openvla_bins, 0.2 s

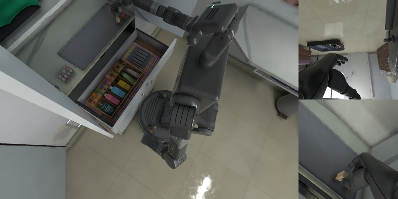R -242 -637 1234, -7 29 95, -90 -42 6, 13, tips 15 27 124, 15 66 126, 7 44 74, -10 40 66, -21 39 59. L 193 350 1164, 96 -1 -28, -19 -77 -61, 96, tips 15 12 123, 21 -106 124, 4 -106 125, -13 -107 122, -28 -104 102. Base. Camera 1815, 7 -29 -95

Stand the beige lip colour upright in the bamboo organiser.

127 131 137 128 128 129 19 128 130 128 128 124 128 128 128 128 128 128 128 128 128 128 128 128 128 128 128 128 255 128 128 128 128 128 128 128 128 128 128 128 128 128 128 128 128 128 128
